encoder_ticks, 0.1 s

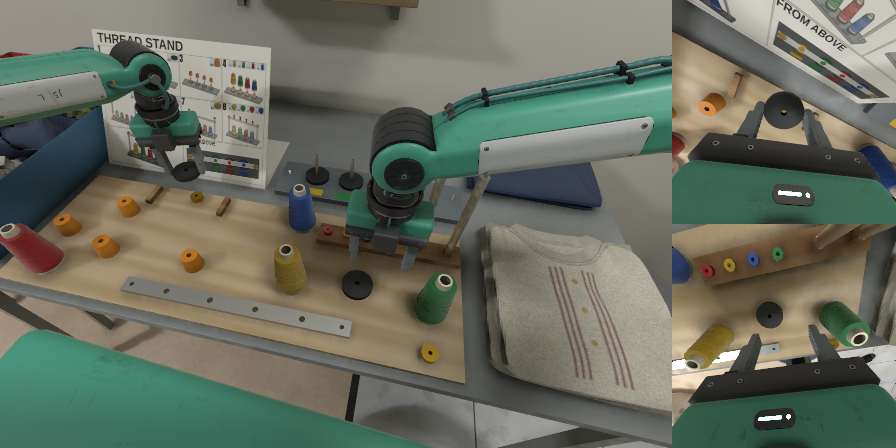R joints 108 15 -105 116 102 -73 96, 420 38 115, -1 0 -100, 3 -100 0, 70. L joints 111 69 -117 99 -85 82 -131, 558 479 87, 0 0 -100, 36 -93 0, 57. Torso joints 547. Base. Head 15 50. Camera 130 40 536, 62 15 -77, 25 -97 1
3278,2219,854,3372,3207,1222,3135,70,3308,2835,717,3180,1081,2980,559,57,547,0,0,2048,2216,2614

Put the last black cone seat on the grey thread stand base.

3243,2178,831,3344,3164,1247,3153,70,3298,2770,728,3188,1097,2971,602,47,548,0,0,2048,2214,2613
